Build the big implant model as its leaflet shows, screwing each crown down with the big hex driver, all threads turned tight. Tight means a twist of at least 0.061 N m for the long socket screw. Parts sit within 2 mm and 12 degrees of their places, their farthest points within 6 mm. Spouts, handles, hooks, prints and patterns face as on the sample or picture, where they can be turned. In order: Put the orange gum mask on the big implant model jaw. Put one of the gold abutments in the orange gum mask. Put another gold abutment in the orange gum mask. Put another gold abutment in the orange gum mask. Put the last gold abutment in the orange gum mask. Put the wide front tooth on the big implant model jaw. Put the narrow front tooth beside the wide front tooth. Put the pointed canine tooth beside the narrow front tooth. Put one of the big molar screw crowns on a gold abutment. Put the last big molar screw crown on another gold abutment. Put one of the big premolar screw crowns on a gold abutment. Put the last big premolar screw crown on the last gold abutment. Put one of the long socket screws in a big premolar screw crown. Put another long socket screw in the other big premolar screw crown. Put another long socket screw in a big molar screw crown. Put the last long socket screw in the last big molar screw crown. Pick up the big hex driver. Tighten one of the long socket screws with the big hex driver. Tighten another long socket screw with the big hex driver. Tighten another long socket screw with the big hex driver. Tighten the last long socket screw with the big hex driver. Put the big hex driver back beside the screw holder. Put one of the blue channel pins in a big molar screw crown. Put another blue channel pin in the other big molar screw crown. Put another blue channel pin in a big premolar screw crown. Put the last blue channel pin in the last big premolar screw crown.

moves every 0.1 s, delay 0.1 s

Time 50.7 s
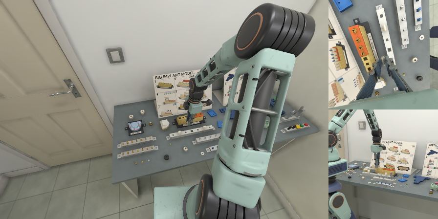C548 R533659375500600499523499403016e545524319

R473494531e484510514
R480499523
R488502515
R495503507
hold
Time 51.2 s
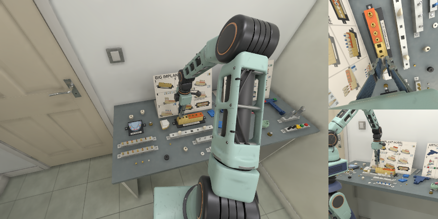C548 R524658386500600499523499403016e540529324

hold
hold
R500501500
R500503500
R500505500
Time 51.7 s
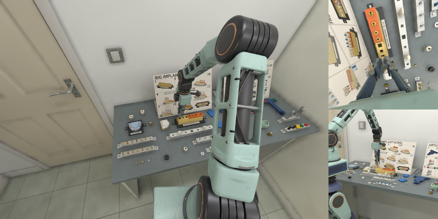C548 R524659386500600500523500403016e540529325

R500507500
R500508500
R500510500
R500511500
R500511500
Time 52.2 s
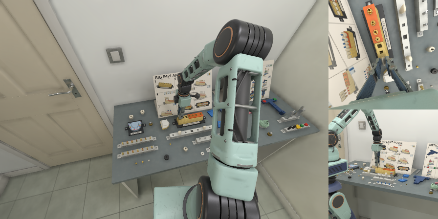C548 R524663386500600500523500403016e540531327

R500512499
R500514499
R500510499
hold
hold
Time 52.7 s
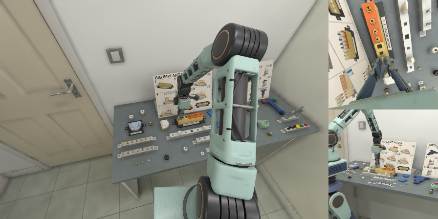C548 R523666387500600500523500403016e540533329

R500504499
R500500499500500500511
hold
R500499500
hold
hold
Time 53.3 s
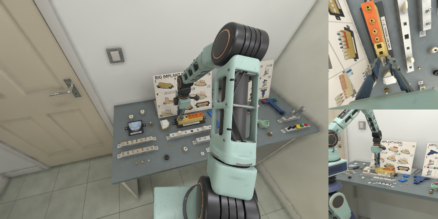C548 R523666386500600500523500403027e540532328

hold
R500496500
R500492500
R501486500
R501480500500500500505
R503473499
